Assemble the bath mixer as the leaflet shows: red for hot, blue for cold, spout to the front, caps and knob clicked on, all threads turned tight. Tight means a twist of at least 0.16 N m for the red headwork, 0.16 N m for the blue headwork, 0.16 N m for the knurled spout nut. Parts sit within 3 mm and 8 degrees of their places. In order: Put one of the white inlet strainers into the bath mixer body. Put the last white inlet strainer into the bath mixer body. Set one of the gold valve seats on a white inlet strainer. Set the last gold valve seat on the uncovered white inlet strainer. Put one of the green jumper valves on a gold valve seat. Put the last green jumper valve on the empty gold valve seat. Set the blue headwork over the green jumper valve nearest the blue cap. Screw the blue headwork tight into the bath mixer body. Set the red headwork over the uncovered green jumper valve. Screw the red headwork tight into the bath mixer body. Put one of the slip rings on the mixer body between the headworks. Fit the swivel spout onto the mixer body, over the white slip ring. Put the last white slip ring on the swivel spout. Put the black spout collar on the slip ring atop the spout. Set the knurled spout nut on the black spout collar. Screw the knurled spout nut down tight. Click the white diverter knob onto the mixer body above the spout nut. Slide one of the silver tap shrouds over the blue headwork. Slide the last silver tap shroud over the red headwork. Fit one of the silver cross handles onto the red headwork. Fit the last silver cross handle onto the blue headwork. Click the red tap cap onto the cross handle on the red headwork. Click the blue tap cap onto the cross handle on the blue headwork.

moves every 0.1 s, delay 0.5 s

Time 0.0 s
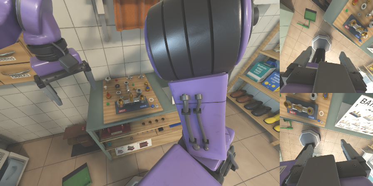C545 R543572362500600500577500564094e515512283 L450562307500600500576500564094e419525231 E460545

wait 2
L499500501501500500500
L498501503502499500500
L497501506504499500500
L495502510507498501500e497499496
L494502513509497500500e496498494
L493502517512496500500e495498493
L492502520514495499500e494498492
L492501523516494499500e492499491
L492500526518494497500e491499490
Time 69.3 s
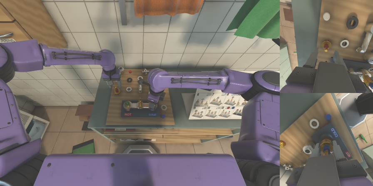C557 R519637318500600500452500413042e600570299 L460637349500600500600500501051e409542295 E500557

R500501499500587500500
R500501499500587500500e492478499
R500501499500587500500
R500501500500587500500e490477498
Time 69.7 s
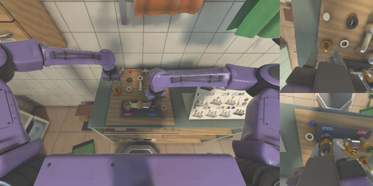C557 R519637318500600500402500481042e599564299 L460636349500600500600500501051e409542295 E500557

R500501500500587500500
R500501500500587500500e488475497
R499500500500587500500
R499500500500587500500e485473496
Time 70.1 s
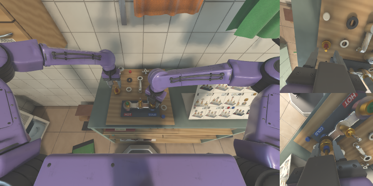C557 R519638318500600500423500564042e597557299 L460637349500600500600500501051e409542295 E500557

R499500500500587500500
R499500500500587500500e481472494
R500500500500587500500
R500500500500587500500e477470491
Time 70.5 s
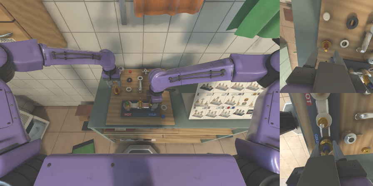C557 R519638318500600500502500600042e594549298 L460636349500600500600500501051e409542295 E500557

R500500500500587500500
R500500500500587500500e471470489
R500500500500587500500
R500500500500587500500e466471486
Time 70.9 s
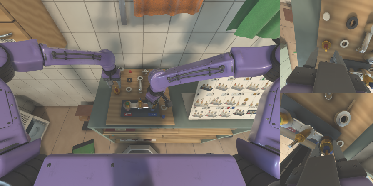C557 R519638318500600500579500561042e589541296 L460637349500600500600500501051e409542295 E500557

R500500500500586499500
R500500500500586499500
R500500500500582499500e448472477
R500500500500562499500
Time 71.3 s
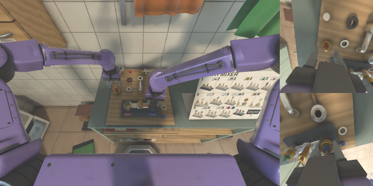C557 R519638317500600499597500477042e581532293 L460637349500600500600500501051e409542295 E500557

R500500500501538499510
R501500500501517499508
hold
hold
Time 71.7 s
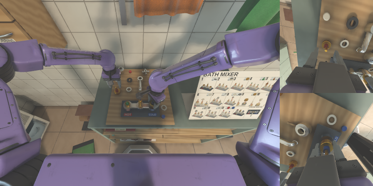C557 R519638317499600499544500410042e571523289 L460637349500600500600500501051e409542294 E500557

hold
R499500500500500500500
hold
hold
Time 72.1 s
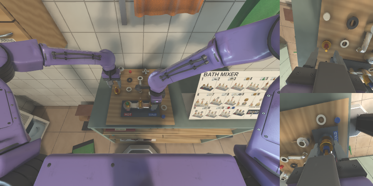C557 R519638318500600500502500400050e561518284 L460637349500600500600500501051e409542295 E500557

R500500500
hold
hold
R500500500500475500500
R500500500500451500500
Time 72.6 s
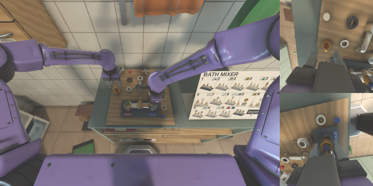C557 R519638318500600500501500400050e560518284 L460637349500600500600500501051e409542294 E500557

R500500500500428500500e535517516
R501500500500419500500
R501500500500415500500e543526519
R501500501500414500500
R500499501500414500500e539531517
R500500501500414500500
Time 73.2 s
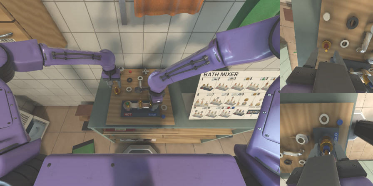C557 R519638318500600500527500404050e562519285 L460637349500600500600500501051e409542295 E500557

R500500500500414500500e533533513
R500500500500413500500
R500500500500413500500e527533510
R500500501500413500500
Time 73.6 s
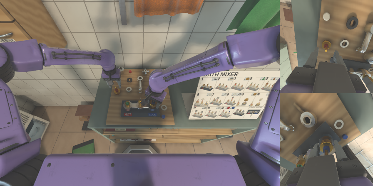C557 R519638317500600500591500458050e574525290 L460637349500600501600500501051e409542294 E500557

R500500501500414500500e522532508
R501500501500414500500
R501500500500414500500e517531506
R501500500500413500500
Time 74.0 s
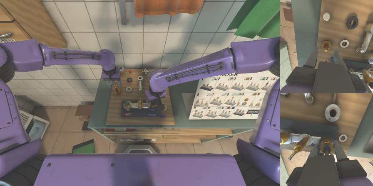C557 R519638317500600500590500544050e584534294 L460637349500600500600500501051e409542294 E500557

R500500500500413500500e514529504
R500500500500413500500
R500500500500413500500e511528503
R500500500500414500500
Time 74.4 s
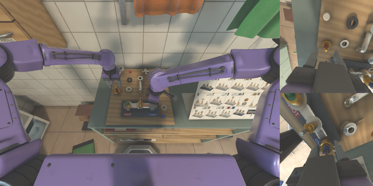C557 R519638318500600500523500597050e590544297 L460637349500600500600500501051e409542294 E500557

R500500500500414500500e509526502
R500500500500414501500
R500500500500413501500e509526500
R500500500500413501500
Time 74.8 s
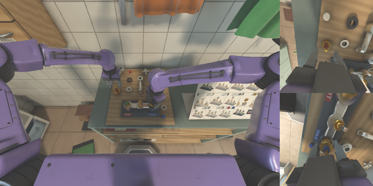C557 R519638318500600500438500579050e595552298 L460637349500600500600500501051e409542294 E500557

R500500500500413500500e506524500
R500500500500413500500
R500500500500413500500e503523500
R500500500500421500487
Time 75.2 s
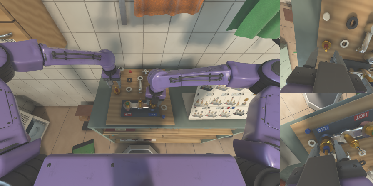C557 R519638318500600500400500502050e597560299 L460637349500600500600500501051e409542294 E500557

R500501500500463500500
R500501500500511500500e500498500
R500501500500553500500
R500501500500575500495e498483500
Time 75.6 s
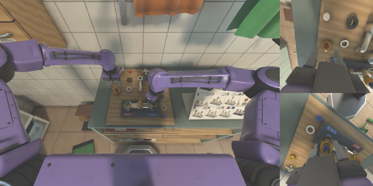C557 R519638318500600500436500423050e599566299 L460637349500600500600500501051e409542294 E500557

R500501500500583500500
R500501500500586500500e495478500
R500501500500586500500e494479500
R500501500500587500500
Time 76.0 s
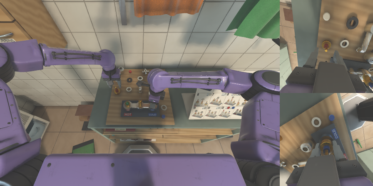C557 R519638318500600500468500405041e600570299 L460637349500600500600500501051e409542295 E500557

R500501500500587500500e493478499
R500501500500587500500
R500501500500587500500e490478499
R500501500500587500500
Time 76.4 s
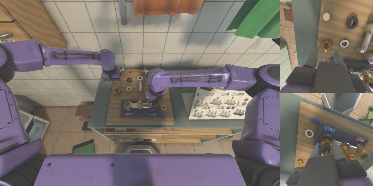C557 R519638318500600500408500460041e599564299 L460637349500600500600500501051e409542295 E500557

R500501500500587500500e489476498
R500501500500587500500
R500501500500587500500e486474497
R499501500500587500500
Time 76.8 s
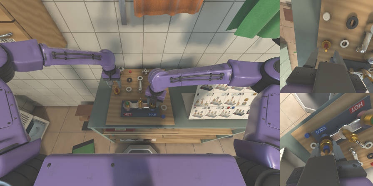C557 R519638318500600500411500546041e597557299 L460637349500600500600500501051e409542295 E500557

R499501500500587500500e482474496
R499501500499587500500
R499501500499587500500e479472493
R500501500500587500500
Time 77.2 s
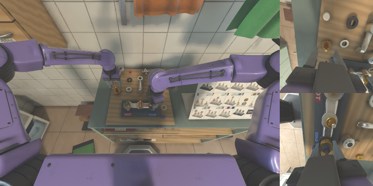C557 R519638318500600500480500598041e594550298 L460637349500600500600500501051e409542295 E500557

R500500500500587500500e474469490
R500500500500587500500
R500500500500587500500e469470488
R500500500500587500500
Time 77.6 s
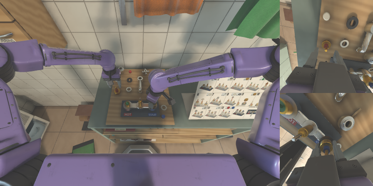C557 R519638318500600500563500577041e589542297 L460637349500600500600500501051e409542295 E500557

R500500500500587499500e463472485
R500500500500587499500
R500500500500587499500e459476482
R500500500500583499500
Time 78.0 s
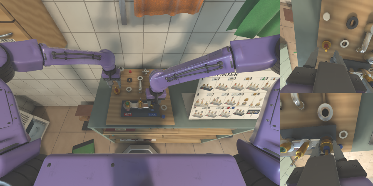C557 R519638317500600500600500499041e582532294 L460637349500600500600500501051e409542295 E500557

R500500500500562500500
R500500500500537500510
R500500500500517500509
hold
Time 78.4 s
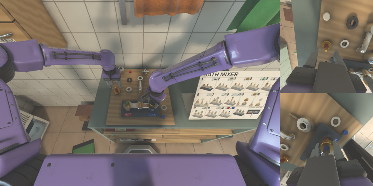C557 R519638317500600500562500422041e571524289 L460637349500600500600500501051e409542294 E500557

hold
hold
hold
R500500500500475500500
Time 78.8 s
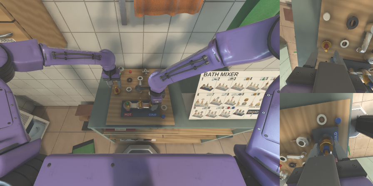C557 R519638317499600500504500400051e561518285 L460637349500600500600500501051e409542295 E500557

R500500500500450500500
R500500500500428500500
R501500500500418500500e538520517
R501500500500415500500
R500500500500414500500e541528517
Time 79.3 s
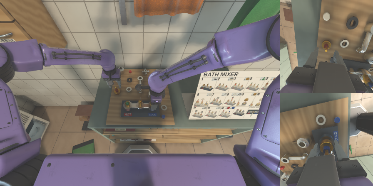C557 R519638318500600500501500400050e560518284 L460637349500600500600500501051e409542294 E500557

R500500501501414500500
R500500501500414500500e537532515
R500500501500414500500
R501500500500414500500e531533512
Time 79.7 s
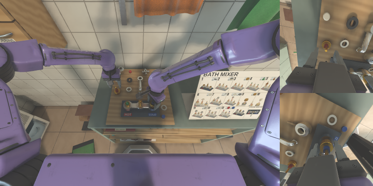C557 R519638317500600499564499423050e567521287 L460637349500600500600500501051e409542294 E500557

R501500500500413500500
R500500500500413500500e525532509
R500500500500413500500
R500500500500414500500e520532507
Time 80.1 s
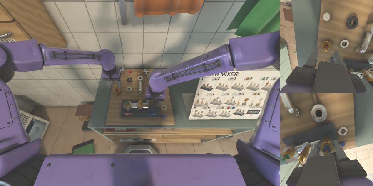C557 R519638317500600500600500501050e579529292 L460636349500600500600500501051e409542294 E500557

R500500501500414500500
R500500501500413500500e518529504
R500500500500413500500
R501500500500413500500e513528503
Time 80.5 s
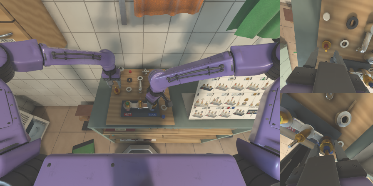C557 R519638317500600500562500578050e587539296 L460637349500600500600500501051e409542294 E500557

R500500500500413500500
R500500500500414500500e511527502
R500500500500414500500
R500501500500414500500e509526501
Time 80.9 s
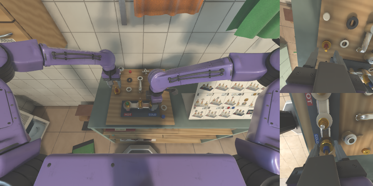C557 R519638318500600500478500598050e592548298 L460637349500600500600500501051e409542294 E500557

R500500500500413500500
R500500500500413500500e507524500
R500500500500413500500
R500500500500413500500e507523499
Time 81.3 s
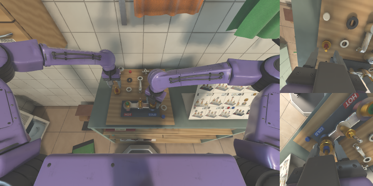C557 R519638318500600500410500544050e596556299 L460637349500600500600500501051e409542295 E500557

R500500500500413500500
R500500500500421500486e505523499
R501501500500463500500
R500501500500511500500
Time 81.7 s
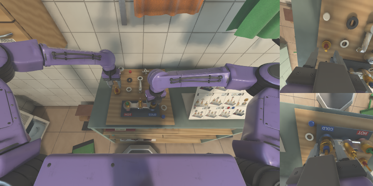C557 R519638318500600500409500458050e598563299 L460637349500600500600500501051e409542295 E500557

R500501500500553500500e499486500
R500501500500575500500
R500501500500583500500e497480500
R500501500500586500500
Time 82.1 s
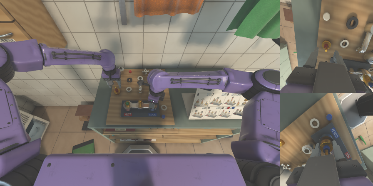C557 R519638318500600500472500404041e600569299 L460637349500600500600500501051e409542294 E500557

R500501500500587500500e495480500
R500501500500587500500
R500501500500587500500e494478499
R500501500500587500500
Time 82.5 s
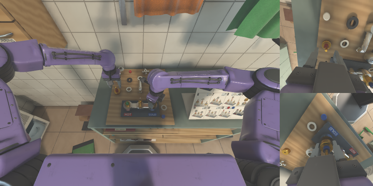C557 R519638318500600500435500424041e599567299 L460636349500600500600500501051e409542295 E500557

R500501500500587500500e493476498
R500501500500587500500
R500501500500587500500e489476498
R500501500500587500500
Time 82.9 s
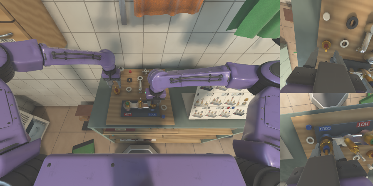C557 R519638318500600500400500503041e598561299 L460637349500600500600500501051e409542295 E500557

R500501500500587500500e486473496
R499501500500587500500e484473496
R499501500500587500500
R499501500500587500500e481472494
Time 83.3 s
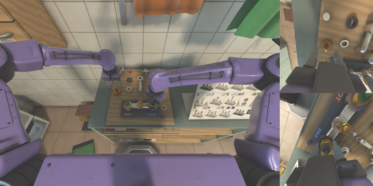C557 R519638318500600500439500580041e595554299 L460637349500600500600500501051e409542295 E500557

R499501500500587500500
R500501500500587500500e476471492
R500501500500587500500
R500500500500587500500e471470489
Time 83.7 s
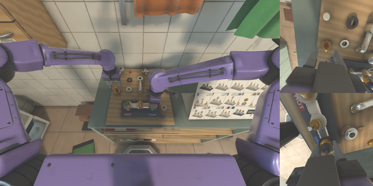C557 R519638318500600500524500597041e591546297 L460637349500600500600500501051e409542295 E500557

R500500500500587500500
R500500500500587500500e466472487
R500500500500587500500
R500500500500587500500
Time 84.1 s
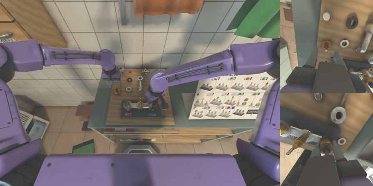C557 R519638318500600500591500542041e585537295 L460637349500600500600500501051e409542295 E500557

R500500500500587500500e458476482
R500500500500583499500
R500500500500562499500
R500500500500538499510
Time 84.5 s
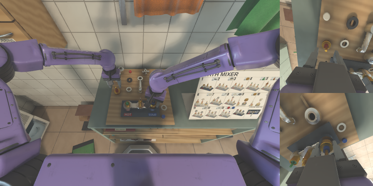C557 R519639317500600500590500456041e577528292 L460637349500600500600500501051e409542294 E500557

R500500500500517500509
hold
hold
hold
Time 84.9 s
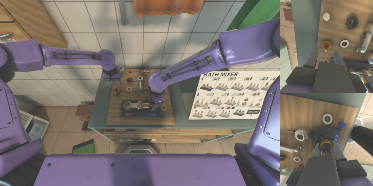C557 R519639317499600500524500403041e565520286 L460637349500600500600500501051e409542294 E500557

hold
R500500500500476500500
R500500500500453500500
R500500500500432500500
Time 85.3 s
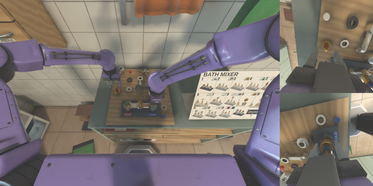C557 R519639318500600500501500400050e560518284 L460637349500600500600500501051e409542295 E500557

R501500500500423500500e536519516
R501500500500420500500
R501500500500419500500e539526517
R500500501500419500500
R500500501500419500500e535530515
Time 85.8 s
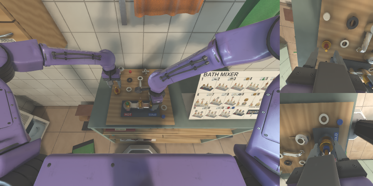C557 R519639318500600500525500403050e562519285 L460637349500600500600500501051e409542295 E500557

R500500501501419500500
R500500501501419500500e531531512
R501500500500418500500
R500500500500418500500e525531509
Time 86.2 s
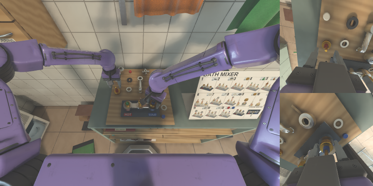C557 R519639317500600499588500452050e572525290 L460637349500600500600500501051e409542294 E500557

R501500500500418500500
R500500500500419500500e520530507
R500500500500419500500
R500500500500419500500e518528505
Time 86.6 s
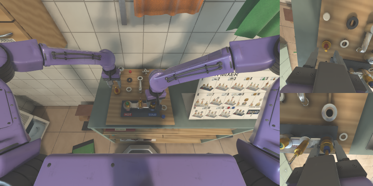C557 R519639317500600500594500533050e582533294 L460637349500600500600500501051e409542294 E500557

R500501500500419500500
R500501500500418500500e515526503
R500500500500418500500
R500500500500418500500e513526502
